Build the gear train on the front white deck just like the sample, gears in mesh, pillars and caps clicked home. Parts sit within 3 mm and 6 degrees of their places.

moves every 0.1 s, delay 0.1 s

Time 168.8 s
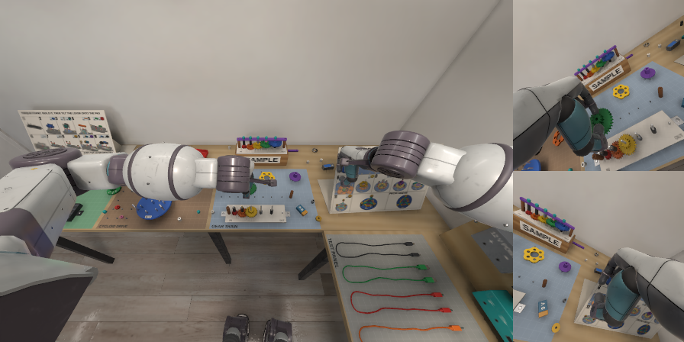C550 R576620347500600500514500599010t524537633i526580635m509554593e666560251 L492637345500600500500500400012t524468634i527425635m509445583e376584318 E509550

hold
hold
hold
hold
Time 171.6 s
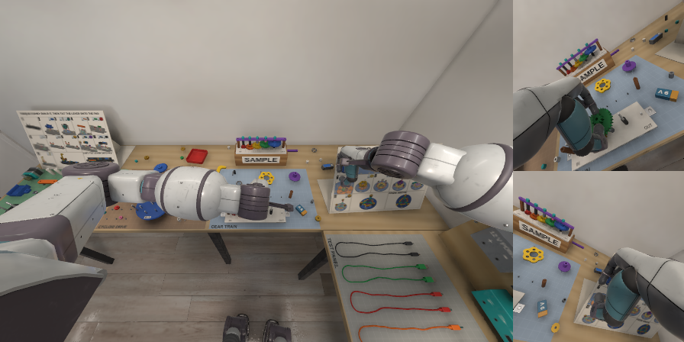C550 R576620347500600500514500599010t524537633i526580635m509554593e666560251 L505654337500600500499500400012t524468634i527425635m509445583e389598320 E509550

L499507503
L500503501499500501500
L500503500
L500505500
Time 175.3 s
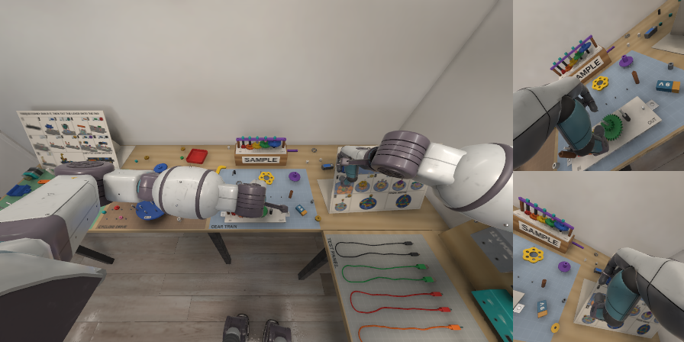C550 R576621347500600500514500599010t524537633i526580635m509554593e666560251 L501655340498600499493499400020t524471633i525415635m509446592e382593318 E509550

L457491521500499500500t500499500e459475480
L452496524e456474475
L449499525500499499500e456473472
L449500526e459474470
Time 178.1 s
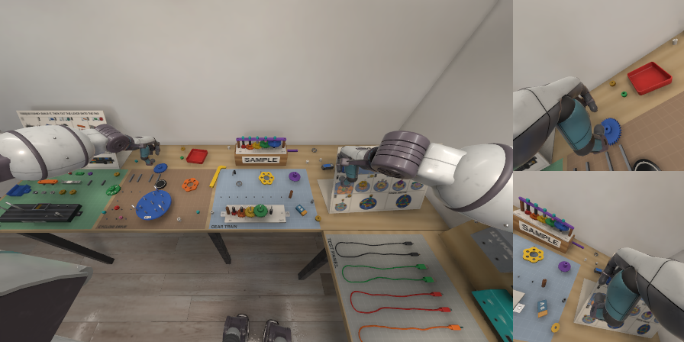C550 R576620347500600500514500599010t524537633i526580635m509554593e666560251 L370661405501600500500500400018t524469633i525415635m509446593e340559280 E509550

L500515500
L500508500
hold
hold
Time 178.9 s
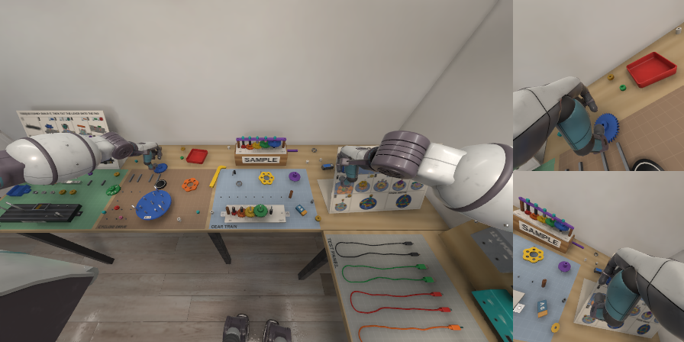C550 R576620347500600500514500599010t524537633i526580635m509554593e666560251 L370668405500600500500500400018t524469633i525415635m509446592e341561281 E509550

L499520499t500499500i500501500m499500500
L499522499t500497499i500502499m500500498
L499517499500499501500t500501500i500501500m499500500
L500510500t500500501i500500501m500500501
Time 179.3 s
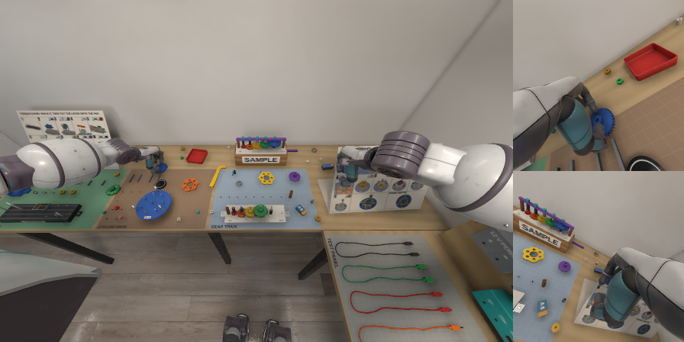C550 R576620347500600500514500599010t524537633i526580635m509554593e666560251 L370676404500600500500500400015t524467633i526417634m508446591e342564283 E509550

Lt500501501i500499501
L500503499
hold
Li499498501
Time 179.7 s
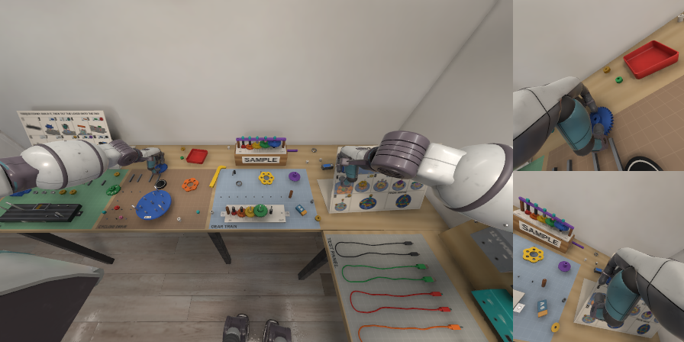C550 R576621347500600500514500599010t524537633i526580635m509554593e666560251 L370677405500600501501501400015t524467633i526417634m508446593e342565283 E509550

hold
Lt500498500i500500501
L499501500t500495500i500504501
L499500500
Li500504501
L500500500t500502500i500504501
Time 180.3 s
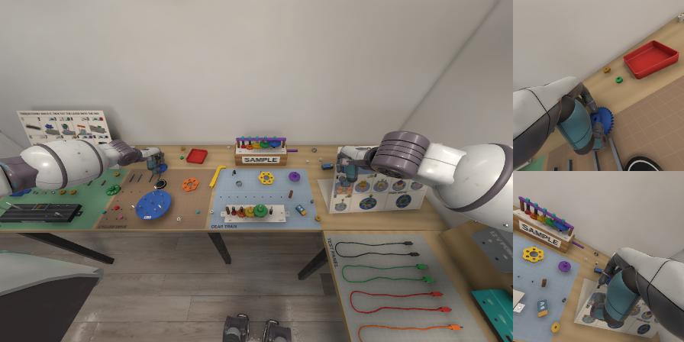C550 R576621347500600500514500599010t524537633i526580635m509554593e666560251 L370676405500600500501500400010t524464634i526421635m508446593e342565283 E509550

Li500504501
Li501505500
Li501505500
Lt500498499i500501499
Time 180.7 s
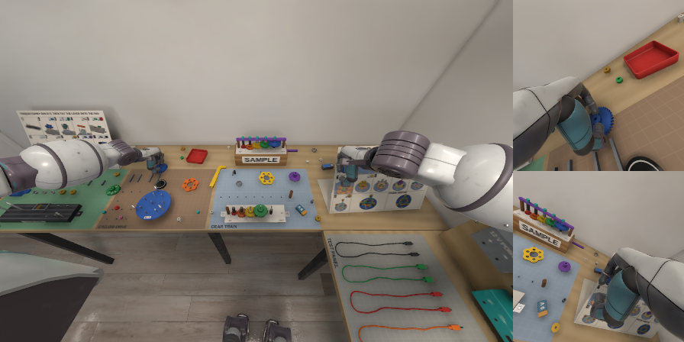C550 R576620347500600500514500599010t524537633i526580635m509554593e666560251 L370676405500600500501500400010t524466634i527426635m508446593e342565283 E509550

Lt500494498i500503498m500500497
Lt501491497i501505497m500501496
Lt501495498i501504498
Lt500497499i500503499m500500496
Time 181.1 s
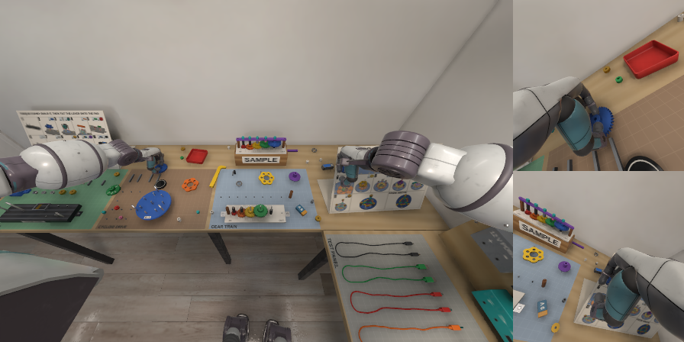C550 R576620347500600500514500599010t524537633i526580635m509554593e666560251 L370676405500600500501500400007t524463633i527427634m508446590e342565283 E509550

Lm500500496
Lm500500496
Lm500500496
hold
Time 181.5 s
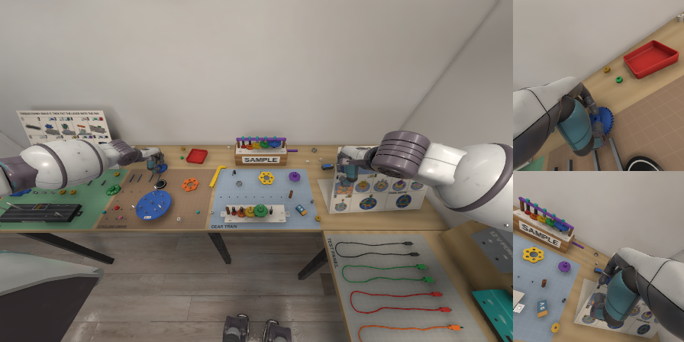C550 R576620347500600500514500599010t524537633i526580635m509554593e666560251 L370676405500600500501500400006t524463633i527426635m508446585e342565283 E509550

L500499500m500500496
L500495500m500499497
L500488500t501498499
L500474500m500499501
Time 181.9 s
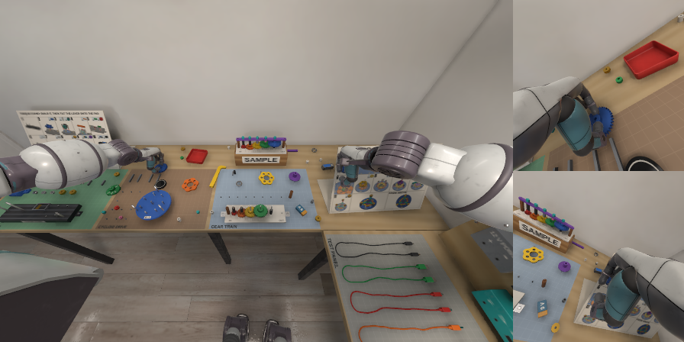C550 R576620347500600500514500599010t524537633i526580635m509554593e666560251 L370675405500600500501500400007t524463633i527426635m508445581e342564282 E509550

L500462499
L500460500
L501469500e495486494
L500484500
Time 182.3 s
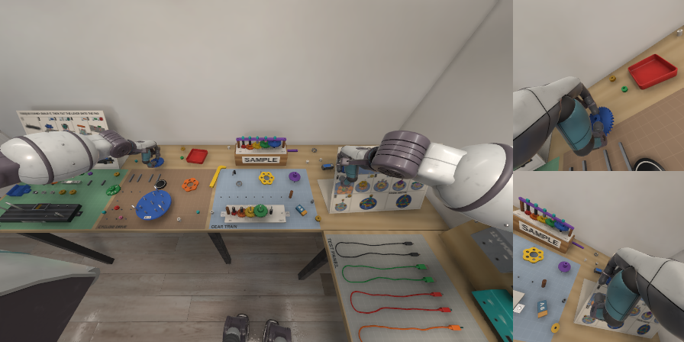C550 R576620347500600500514500599010t524537633i526580635m509554593e666560251 L370661405499600501501501400007t525463633i527426635m508445582e339558279 E509550

Lt500499499m500500501
L500500500
L500500500
hold
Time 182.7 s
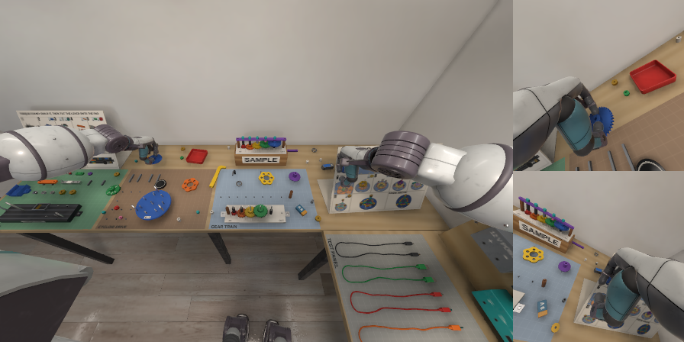C550 R576620347500600500514500599010t524537633i526580635m509554593e666560251 L370658404500600500501500400007t525463633i527426635m508445583e339557278 E509550

L501498499
L502496499
L505491498
L510487495
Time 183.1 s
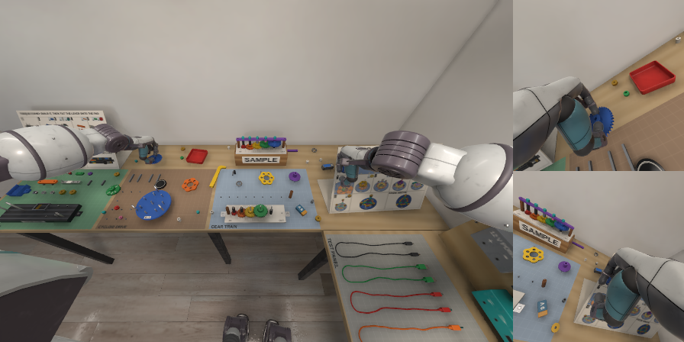C550 R576620347500600500514500599010t524537633i526580635m509554593e666560251 L370657404500600500501500400007t525463633i527426635m508445583e338556278 E509550

L520486491
L531487486
L541492481
L547496478
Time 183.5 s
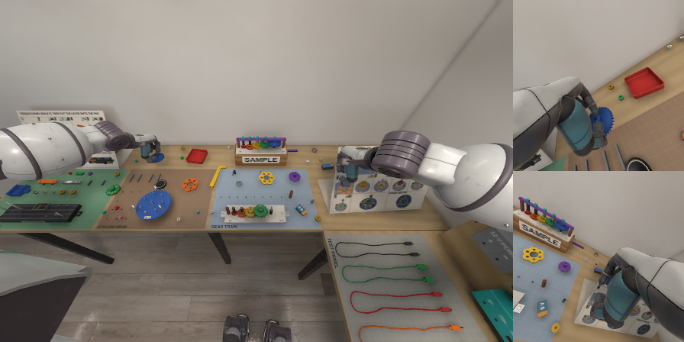C550 R577620347500600500514500599010t524537633i526580635m509554593e666560251 L380652400500600500501500400007t525463633i527426635m508445583e337555275 E509550

L551500476t500498499
L552500477t500497499i501504498m500500498
L552499477i501505498m500500497e503502507
L551500476t500496499
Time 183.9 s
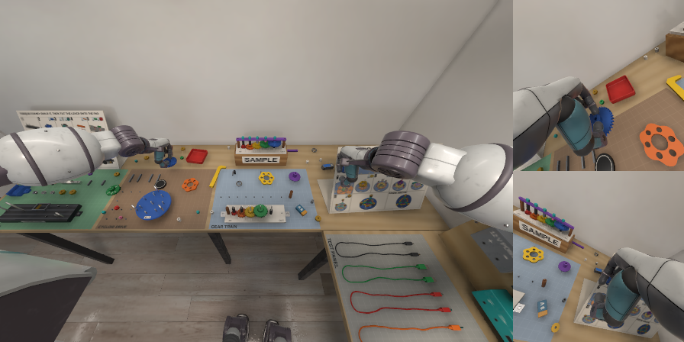C550 R576620347500600500514500599010t524537633i526580635m509554593e666560251 L400651390499600500501500400007t524463633i527426635m508445582e338556276 E509550

L551499476i501506498m500500498
L552501476499501500500
L552500477
L552500476
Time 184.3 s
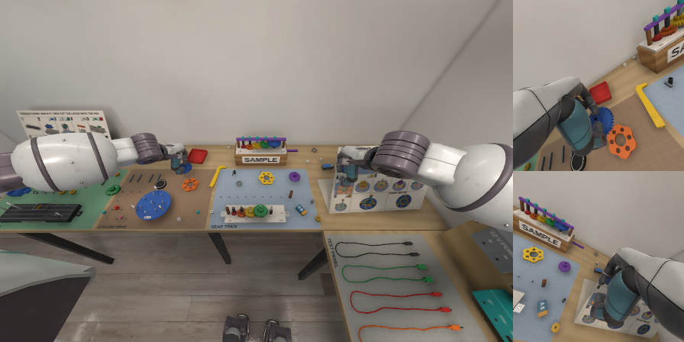C550 R576620347500600500514500599010t524537633i526580635m509554593e666560251 L421651381500600500500500400007t524464633i527427635m508445579e340560281 E509550

L552500476e512512520
L552500476e515513523
L552500477e517516524
L552500476e519519525
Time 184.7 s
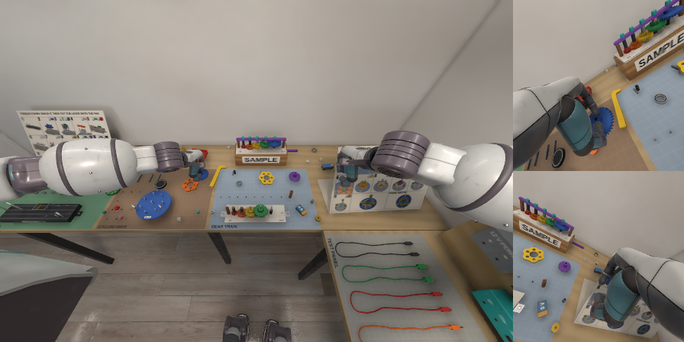C550 R577621347500600500514500599010t524537633i526580635m509554593e666560251 L443651371500600500500500400007t524464633i527427635m508445579e346566290 E509550

L552500476e522520527
L552500476e525521529
L552500476e529523530
L552500476500501500500e532524530
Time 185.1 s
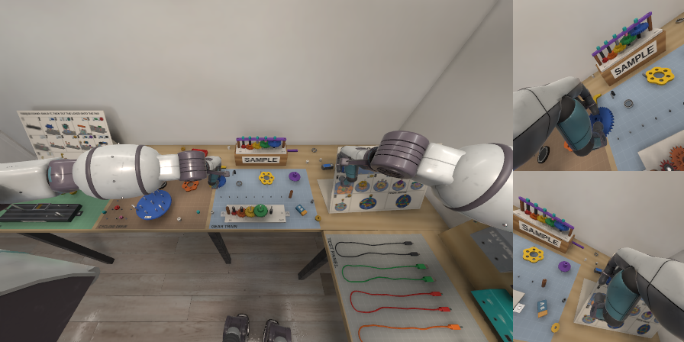C550 R577621347500600500514500599010t524537633i526580635m509554593e666560251 L464651361500600500500500400007t524464633i527427635m508445579e356575301 E509550

L552500476e535525530
L552500476e539525530
L552500476i501504498e543525530
L552499476i501505497e547525528
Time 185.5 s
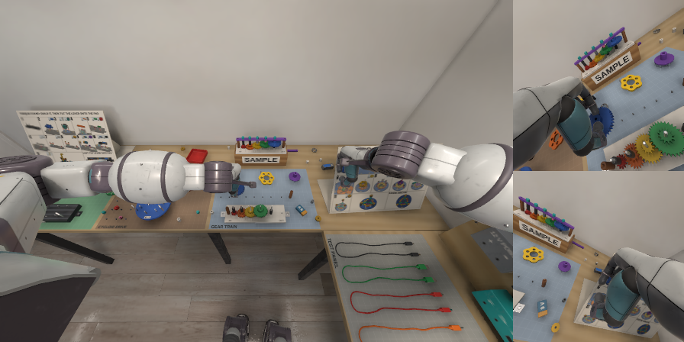C550 R576620347500600500514500599010t524537633i526580635m509554593e666560251 L485651351500600500499500400007t524464633i527427635m508445579e372585313 E509550

L552500476e550525526
L551500477e551524524
L546503478e548522520
L539505481e543521515
